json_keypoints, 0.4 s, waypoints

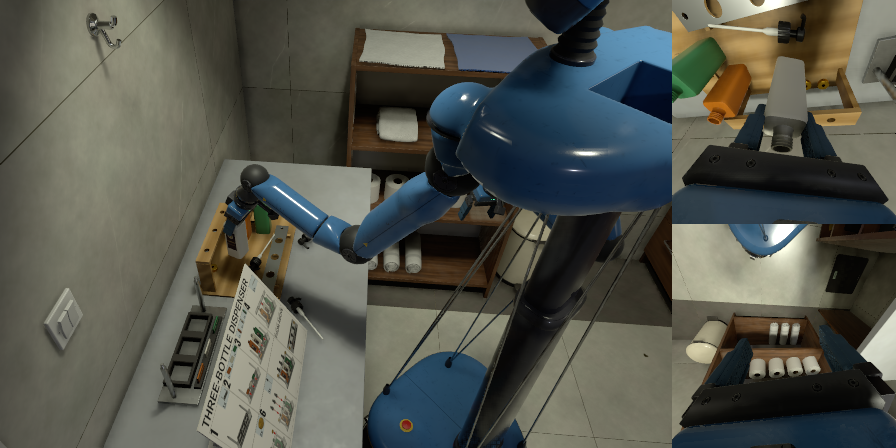R 250 -230 959, 24 -2 -97, 45 89 9, 94. L 639 420 1002, 38 17 -91, -40 92 0, 49. Base. Camera -352 888 1979, 56 -49 -67, -64 -77 2
{"right": {"points": [221.7, -227.6, 1075.2, 224.7, -280.6, 953.5, 276.0, -179.3, 964.0]}, "left": {"points": [592.6, 400.5, 1111.4, 624.9, 452.2, 1002.5, 652.6, 388.7, 1002.5]}, "base": [0.0, 0.0, 0.000]}

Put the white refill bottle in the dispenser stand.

{"right": {"points": [221.6, -227.7, 1075.3, 225.0, -280.7, 953.6, 275.5, -179.1, 964.0]}, "left": {"points": [575.6, 428.5, 1199.3, 589.6, 484.8, 1090.4, 631.5, 445.4, 1090.6]}, "base": [-0.3, -0.3, -0.001]}
